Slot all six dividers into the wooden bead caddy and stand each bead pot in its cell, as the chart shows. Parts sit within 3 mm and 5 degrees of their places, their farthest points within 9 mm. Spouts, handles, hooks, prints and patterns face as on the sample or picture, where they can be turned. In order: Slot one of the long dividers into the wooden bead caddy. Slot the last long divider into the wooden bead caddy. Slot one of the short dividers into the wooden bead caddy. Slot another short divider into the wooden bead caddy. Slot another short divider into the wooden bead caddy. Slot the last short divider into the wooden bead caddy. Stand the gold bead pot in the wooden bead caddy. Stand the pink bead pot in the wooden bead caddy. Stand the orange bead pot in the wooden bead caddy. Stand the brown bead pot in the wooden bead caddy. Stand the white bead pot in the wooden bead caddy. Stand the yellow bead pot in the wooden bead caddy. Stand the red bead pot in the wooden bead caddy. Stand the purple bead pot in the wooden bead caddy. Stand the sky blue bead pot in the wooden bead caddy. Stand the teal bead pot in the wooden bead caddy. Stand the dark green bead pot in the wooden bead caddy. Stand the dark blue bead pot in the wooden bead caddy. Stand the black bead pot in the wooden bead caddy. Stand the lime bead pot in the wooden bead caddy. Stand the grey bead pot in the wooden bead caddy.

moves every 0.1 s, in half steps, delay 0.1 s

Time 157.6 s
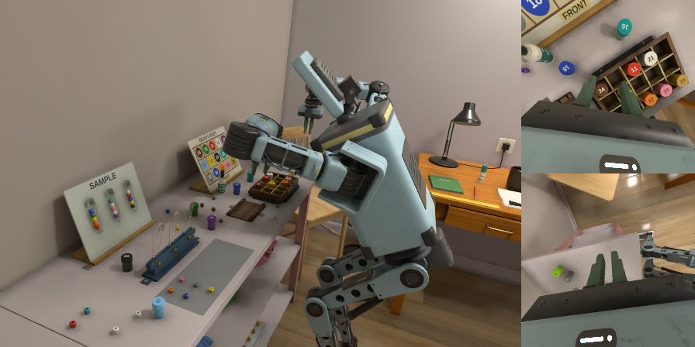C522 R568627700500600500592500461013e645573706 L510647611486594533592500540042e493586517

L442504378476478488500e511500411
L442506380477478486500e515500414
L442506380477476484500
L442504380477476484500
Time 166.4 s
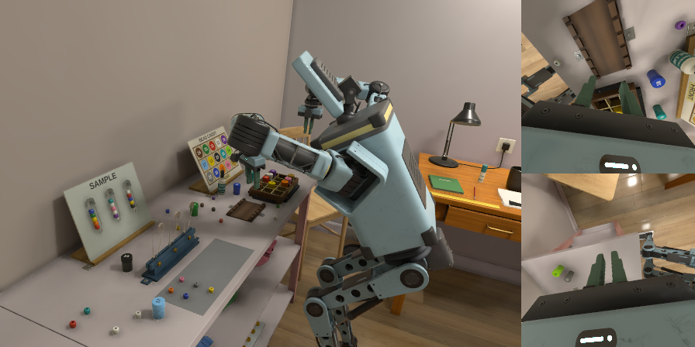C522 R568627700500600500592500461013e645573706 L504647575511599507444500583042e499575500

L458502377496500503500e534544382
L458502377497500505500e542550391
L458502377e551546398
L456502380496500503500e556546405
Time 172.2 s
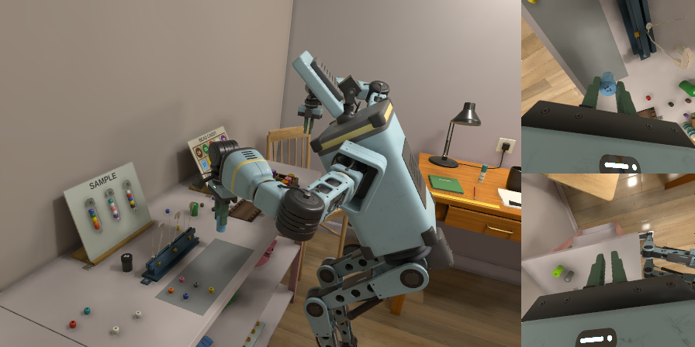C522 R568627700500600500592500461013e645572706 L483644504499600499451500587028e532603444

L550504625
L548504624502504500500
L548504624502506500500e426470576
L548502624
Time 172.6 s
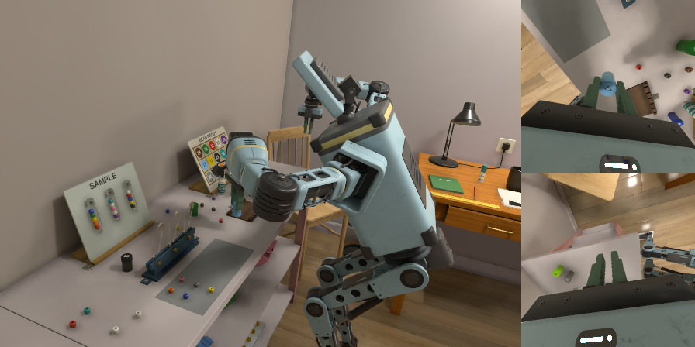C522 R568627700500600500592500461013e645572706 L492644528500600499454500589028e517598456

L546500624500504498500
L546502624500504498500
L546504622502504500500e443478624
L548502622502504500500e453478626
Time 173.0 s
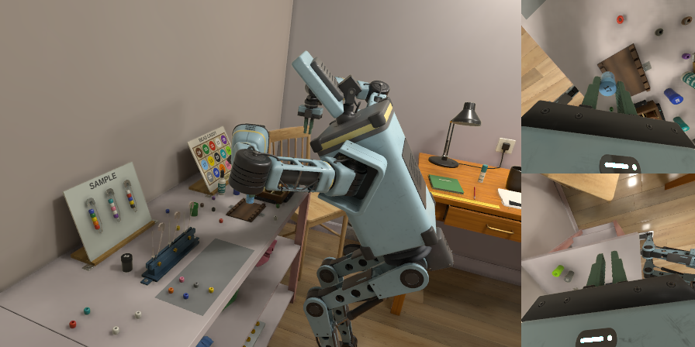C522 R568627700500600500592500461013e645572706 L504645557500600499457501590028e501592478

L547500620502504500500e466476630
L546504620502504500500
L543506616
L538508603
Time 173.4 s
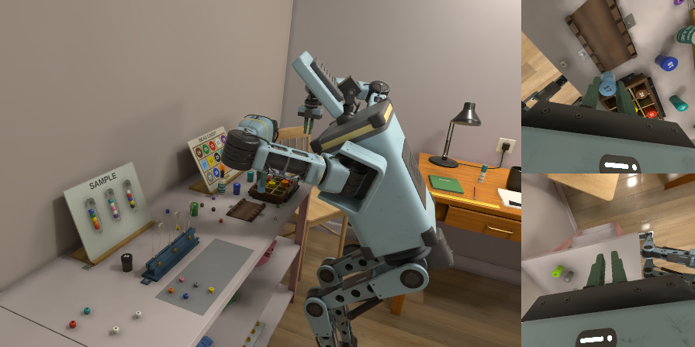C522 R568627700500600500592500461013e645573706 L514646583500600499460501592028e494588506

L531512582500502500500
L520516555
L512516534
L505510515
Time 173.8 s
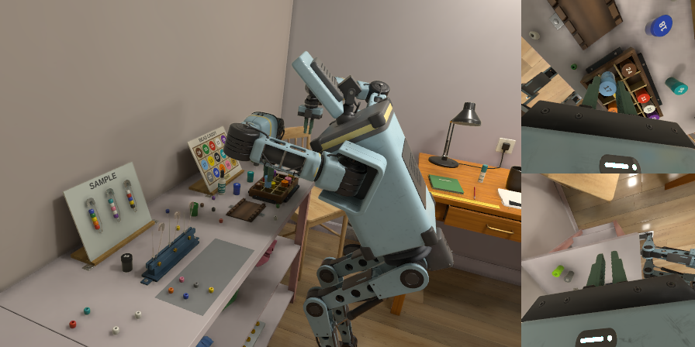C522 R568627700500600500592500461013e645572706 L520648599500600499461501592028e493589526

L501504504
L500500500
hold
L500500500
L500510500
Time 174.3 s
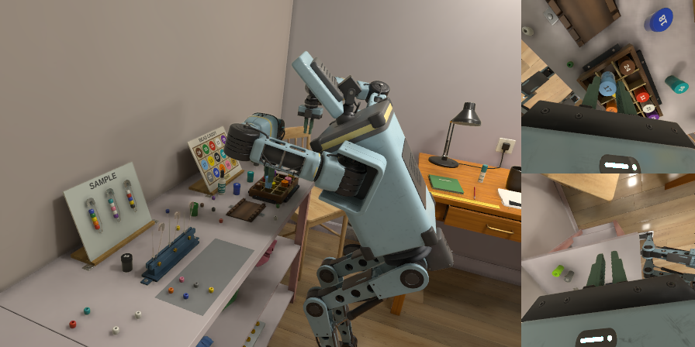C522 R568627700500600500592500461013e645573706 L520649600500600499461501592028e493589528

L498522500
L498532500
L500538500
L502534500
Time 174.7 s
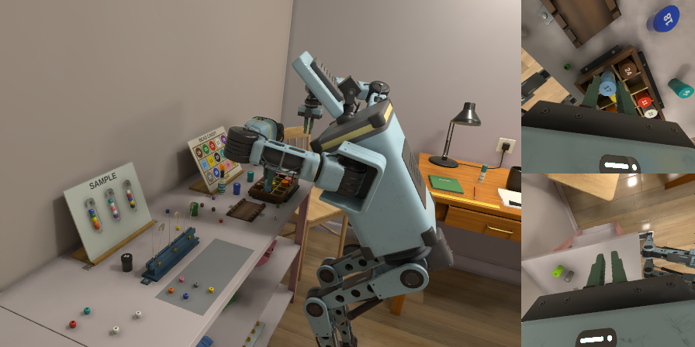C522 R568627700500600500592500461013e645573706 L520653600500600499461501592028e493592529

L500524500
L500514500
L500508500500500500514
L500504500
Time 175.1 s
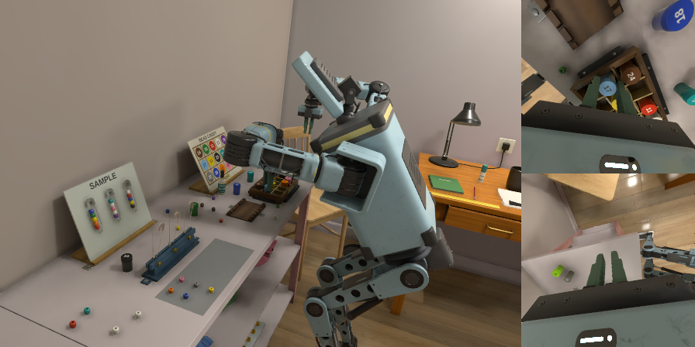C522 R568627700500600500592500461013e645573706 L520659600500600499460501592028e493595529

hold
hold
hold
hold
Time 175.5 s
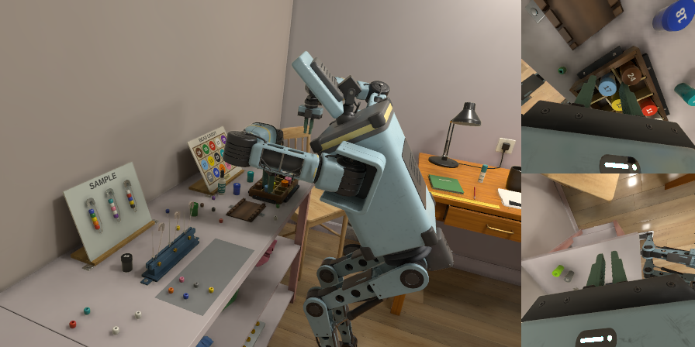C522 R568627700500600500592500461013e645573706 L520659600500600499460501592042e493595529

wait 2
L498482500e502484498
L495464505500504500500e502476502
L485450529500520500500e507476517
L475448553500538500500e511482541
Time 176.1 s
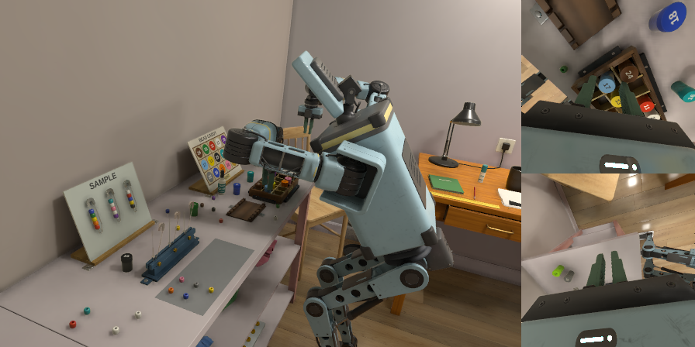C522 R568627700500600500592500461013e645572706 L519655601500600499462501592042e493592529

L461462580500554500500e515494562
L454484597500564502500e520508580
L453502602502568502500e525518587
L453508600502566502500e531516584
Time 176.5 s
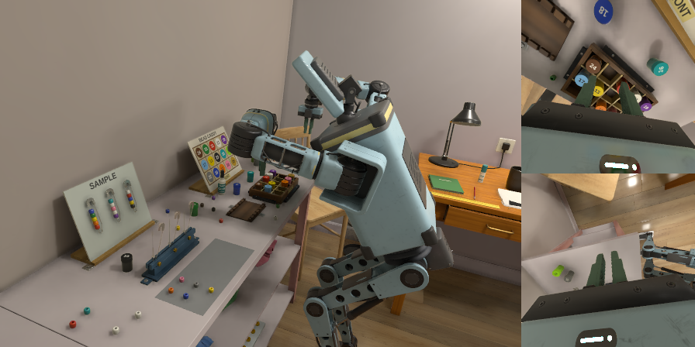C522 R568627700500600500592500461013e645572706 L512648616500600499497501600042e496591541

L458514587502554500500e532518576
L466518571502540502500
L478522547500524502500
L487516529500512502500
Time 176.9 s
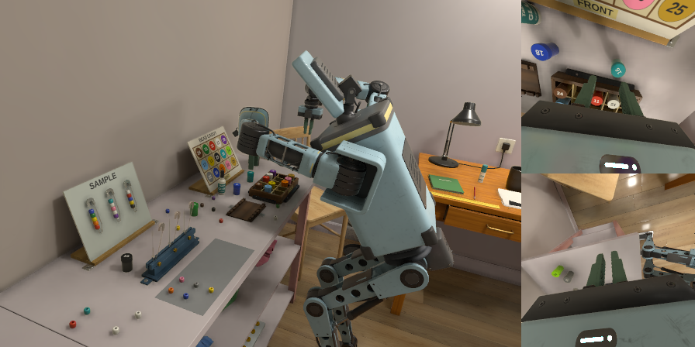C522 R568627700500600500592500461013e645573706 L504650634501600499536500593042e503595558

L494514511
hold
hold
hold
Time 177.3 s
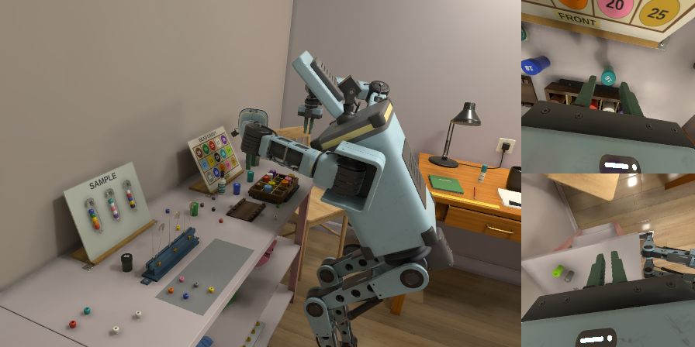C522 R568627700500600500592500461013e645572706 L502653638500600499541501591042e505597561

L500520500
L502540498
L502544498
L500532500
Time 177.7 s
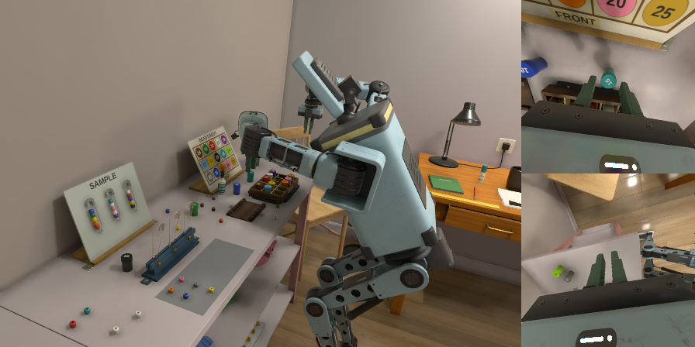C522 R568627700500600500592500461013e645572706 L502657638500600499541501591042e504599561

L500518500
hold
hold
L500500500502500500483
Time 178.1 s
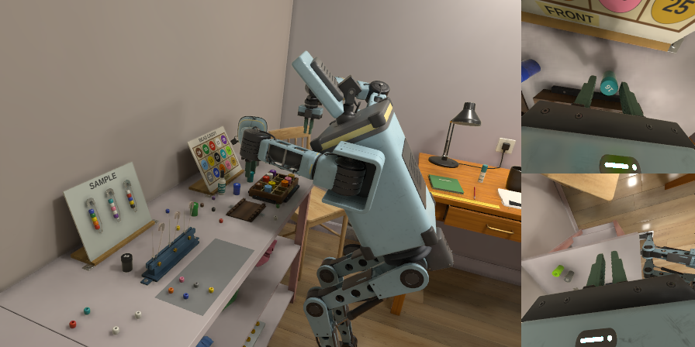C522 R568627700500600500592500461013e645572706 L502661638500600499541501591042e504601561

hold
hold
hold
hold
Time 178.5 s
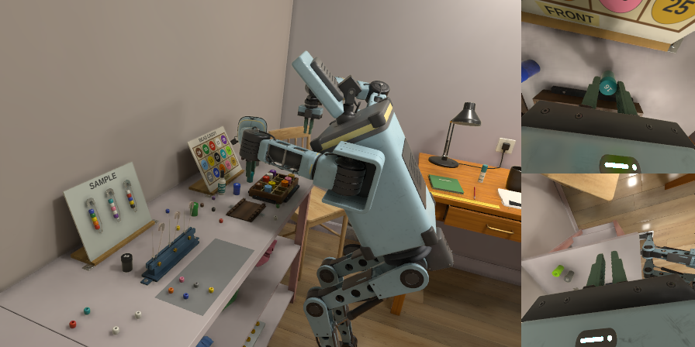C522 R568627700500600500592500461013e645572706 L502661638500600500541500591029e504601561

hold
L500482500500502500504
L502464500500508500500
L506448499500530500500
L512442498498554500500
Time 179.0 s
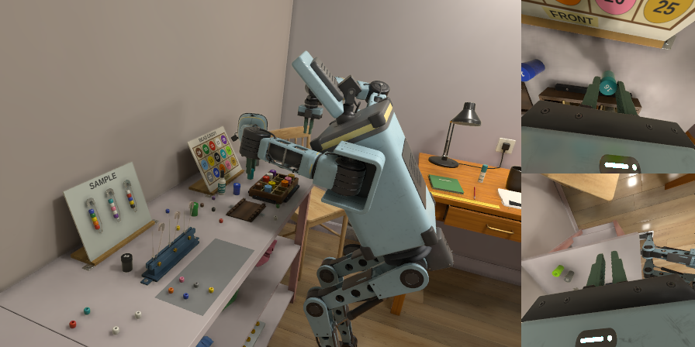C522 R568627700500600500592500461013e645572706 L502656638500600500546500589028e504599561

L520438497500572500500
L531444492500582500500
L537452489500586500500
L541460489500586500500
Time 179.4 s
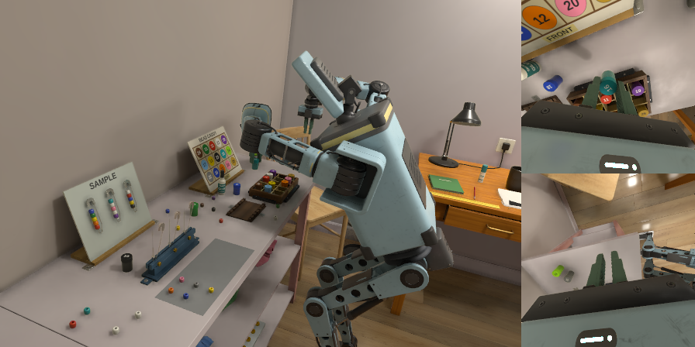C522 R568627700500600500592500461013e645572706 L507644637500600500585500552028e504593560

L545466488500586500500
L547470488500588498500
L549476487498588498500
L551482487500588500500
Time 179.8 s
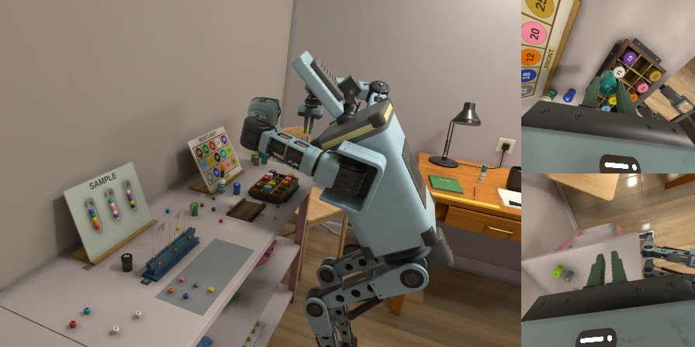C522 R568627700500600500592500461013e645572706 L517637634500600500600500490028e504590558

L554492486500588500500
L554504484500586500500
L547526488500584498500
L537544491500580498500
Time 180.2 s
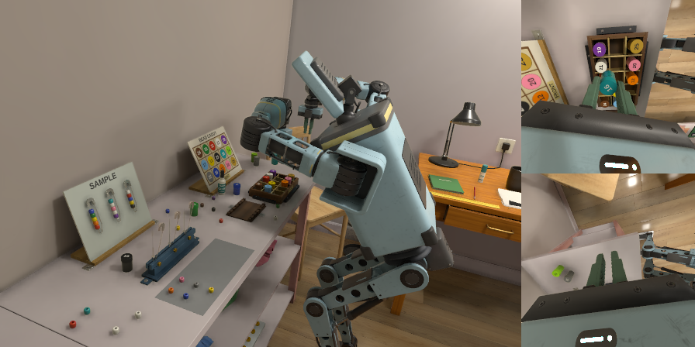C522 R568627700500600500592500461013e645572706 L528636631500600501574501432028e504591558

L523550494500566500500
L512548498500552500500
L504540499500532500500
L502530500500516500500
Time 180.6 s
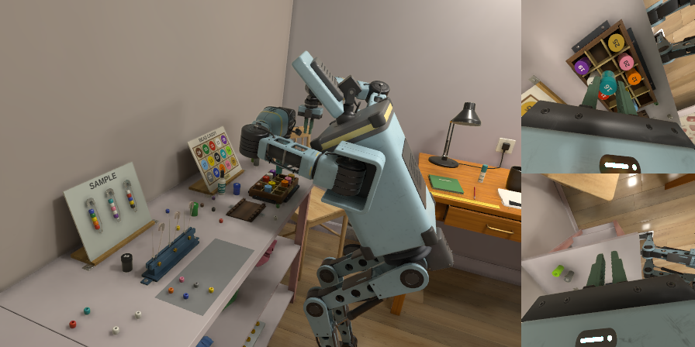C522 R568627700500600500592500461013e645572706 L533646630500600500536500407028e503597559

L500514500500506500500
hold
hold
hold
L502512498
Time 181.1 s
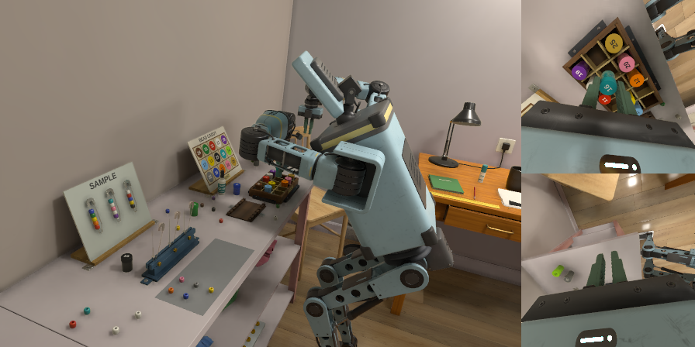C522 R568627700500600500592500461013e645572706 L533649630500600500532500405028e503600559

L502524498
L500534498
L500536500
L500532500
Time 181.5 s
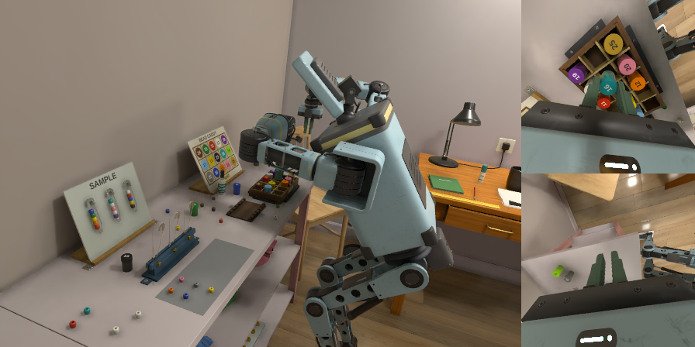C522 R568627700500600500592500461013e645572706 L533653630500600500532500405028e503602559

L500524500
L500516500
L500510500500500500514
hold
